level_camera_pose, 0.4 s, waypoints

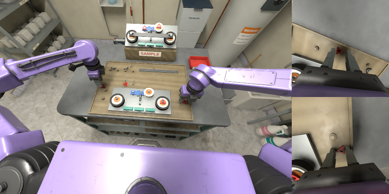R 216 521 262, 0 100 0, 100 0 -3, 33. L -269 490 371, -13 99 -2, -14 0 99, 36. Base. Head 4 61. Camera 545, 0 88 48, 100 0 0
R554630315500600500600500497033 L433622343487599498486500599036 B500500500 E500500

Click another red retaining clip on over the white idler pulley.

R554630315500600500600500499000
